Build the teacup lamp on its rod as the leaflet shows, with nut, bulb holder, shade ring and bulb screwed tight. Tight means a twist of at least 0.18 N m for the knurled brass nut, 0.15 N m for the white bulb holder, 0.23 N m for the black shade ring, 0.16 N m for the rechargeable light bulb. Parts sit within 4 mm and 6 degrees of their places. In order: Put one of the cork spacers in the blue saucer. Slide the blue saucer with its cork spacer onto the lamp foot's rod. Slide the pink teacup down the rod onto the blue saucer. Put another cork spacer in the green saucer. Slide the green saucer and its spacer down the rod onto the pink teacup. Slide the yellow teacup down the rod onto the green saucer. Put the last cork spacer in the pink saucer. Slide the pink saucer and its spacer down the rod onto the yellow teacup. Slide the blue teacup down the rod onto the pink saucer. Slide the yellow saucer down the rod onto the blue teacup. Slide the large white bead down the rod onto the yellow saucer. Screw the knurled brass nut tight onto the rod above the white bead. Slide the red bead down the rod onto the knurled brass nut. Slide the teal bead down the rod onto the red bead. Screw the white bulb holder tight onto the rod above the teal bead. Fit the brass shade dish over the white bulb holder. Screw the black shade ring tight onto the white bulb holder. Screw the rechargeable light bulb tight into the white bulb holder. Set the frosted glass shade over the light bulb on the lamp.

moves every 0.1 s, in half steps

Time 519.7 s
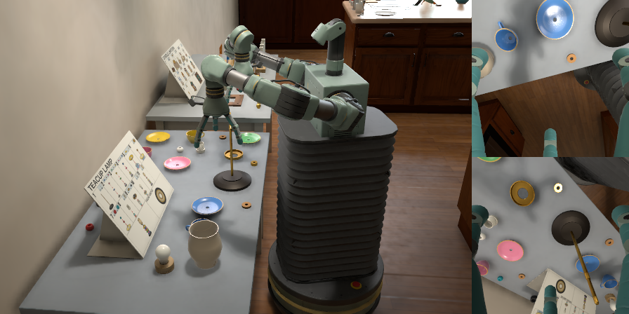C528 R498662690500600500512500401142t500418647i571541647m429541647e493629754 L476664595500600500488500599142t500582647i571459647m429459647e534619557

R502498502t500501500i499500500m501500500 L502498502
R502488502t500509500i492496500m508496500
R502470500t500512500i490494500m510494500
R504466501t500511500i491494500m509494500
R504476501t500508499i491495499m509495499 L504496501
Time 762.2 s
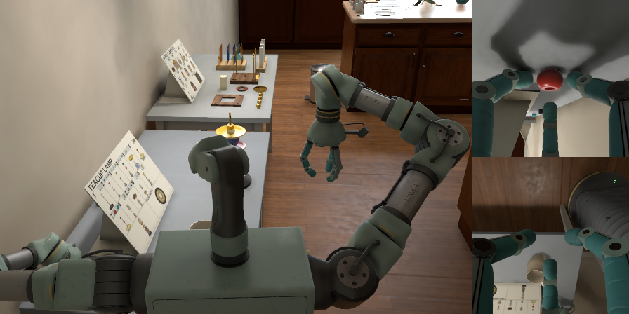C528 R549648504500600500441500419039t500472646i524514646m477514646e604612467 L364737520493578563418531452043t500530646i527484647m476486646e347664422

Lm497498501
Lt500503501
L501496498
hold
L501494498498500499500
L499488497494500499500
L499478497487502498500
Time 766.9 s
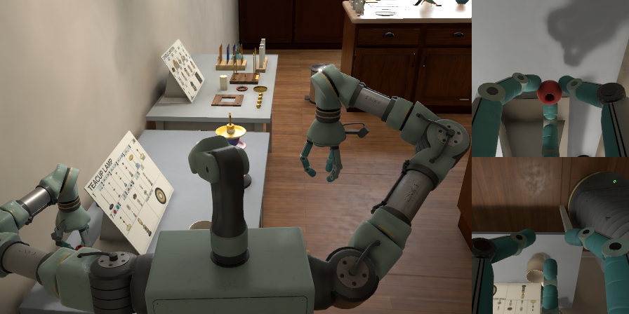C528 R549648504500600500441500419039t500472646i524514646m477514646e604613467 L376712512499600501406500466024t500519646i518490646m482490646e353657445

L580392467498526499500
L585394476498526499500
L591396486498528499500
L594398494498528499500
L596400499500530500500
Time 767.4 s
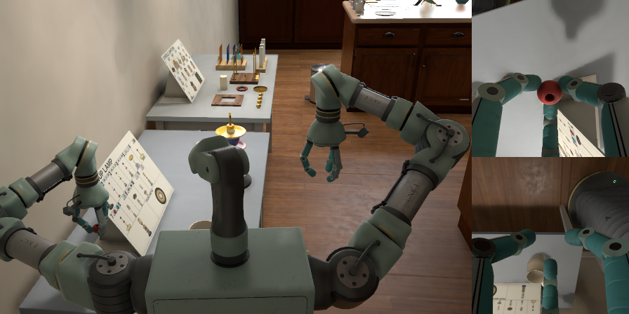C528 R549648504500600500441500419039t500472646i524514646m477514646e604613467 L395690508500600500401500485024t500519646i518490646m482490646e355649451

L598400503500530500500
L601404506500530500500
L603408511498530499500
L607416518498530499500
L610422526500530500500
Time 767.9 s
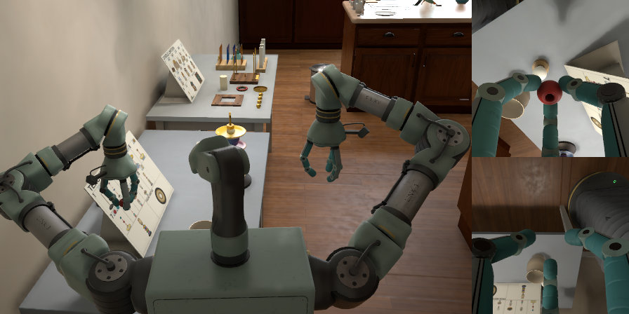C528 R549648504500600500441500419039t500472646i524514646m477514646e604612467 L417670511500600500400500508024t500519646i518490646m482490646e366637465

L612432534501532498500
L616442540501532498500
L617452547501530498500t500493497i490504496
L617458551500530500500
L617462556500530500500
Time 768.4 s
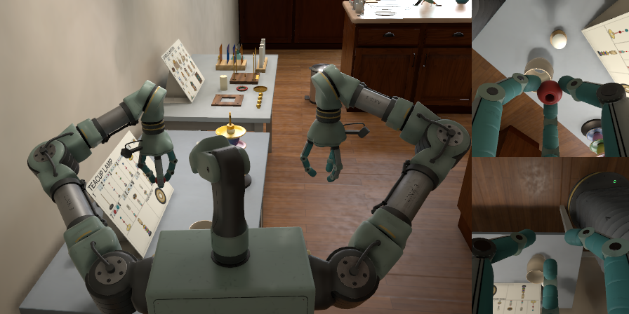C528 R549648504500600500441500419039t500472646i524514646m477514646e604612467 L441659521500600499405500530024t500519646i518490646m482490646e386626480

L617464556502530501500
L614466554503528499500
L607468551503526499500
L593472547501524498500
L581474539501522498500
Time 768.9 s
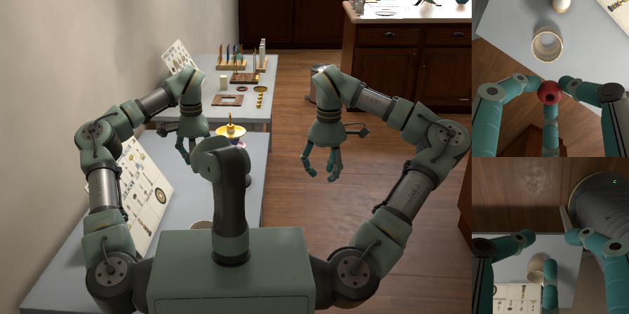C528 R550648504500600500441500419039t500472646i524514646m477514646e604612467 L465653533500600499413500549024t500519646i518490646m482490646e411617490

L570478534503518499500
L560480528503516499500
L538486518
hold
L503496499
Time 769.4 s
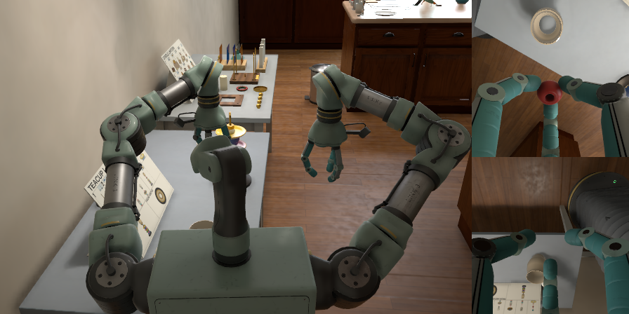C528 R550648504500600500441500419039t500472646i524514646m477514646e604612467 L475650538500600500417500556024t500519646i518490646m482490646e426613491

hold
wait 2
L499498497
hold
B500495506
Li491505496m511504495 B500486516
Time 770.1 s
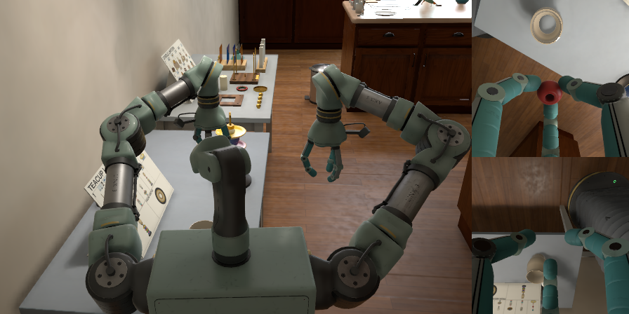C528 R549648505500600500442500419039t500472646i524514646m477514646e605613468 L474650538500600500417500556024t500519646i518490646m482490646e426614491

B500476527
B500467537
B500458546
B500451555
B501445562
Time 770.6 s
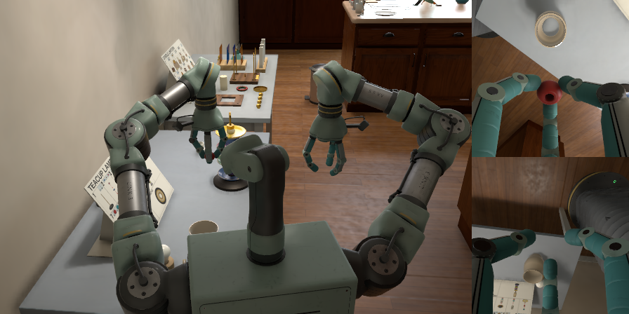C528 R552648513500600500454500411039t500472646i524514646m477514646e612613485 L473650534500600500410500543024t500519646i518490646m483490646e432614481

B502441567
B502438570
B502436572
B502436572
B502439569
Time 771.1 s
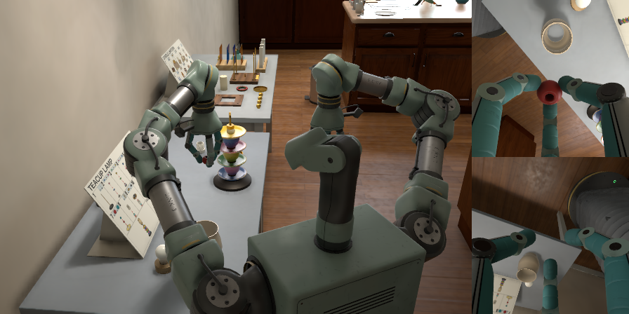C528 R554648529500600500479500402039t500472646i524514646m477514646e619613517 L472650529500600500402500518024t500519646i518490646m483490646e446614467

B501442565
B501447560
B501454553
B501462543
Li490504496 B500470533
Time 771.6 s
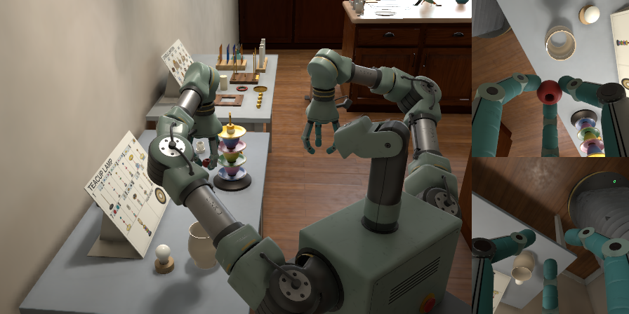C528 R552648542500600500500500400039t500472646i524514646m477514646e618612543 L472650525500600500400500497024t500519646i518490646m483490646e459614458

B499479523
B500489512
B501496504
B505495501
B510489501
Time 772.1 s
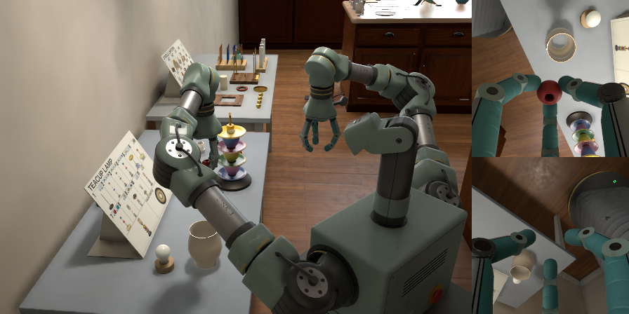C528 R551648544500600501505501400039t500472646i524514646m477514646e617612550 L471650523500600501400500492024t500519646i518490646m483490646e462614457

B515482502
B520476502
B525470503
B529466504
B533462505
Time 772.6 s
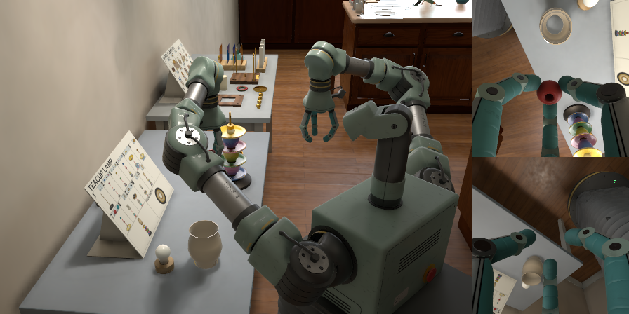C528 R553648562500600500505500400039t500472646i524514646m477514646e619613568 L474650541500600500400500491024t500519646i518490646m483490646e466614474

B537458505
Li489503496m510506496 B540454505
B542451505
B544448506
B546446506
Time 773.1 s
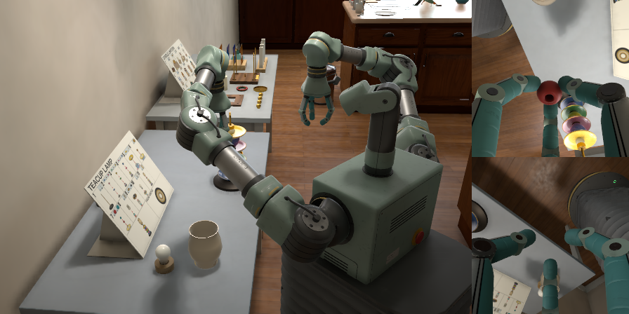C528 R556648594500600500508500400039t500472646i524514646m477514646e622613601 L477650571500600500401500489024t500519646i517489646m482490646e471614505

B547445506
Lt500493497i491505496m512505495 B547445506
B546446506
B546447506
B545448506
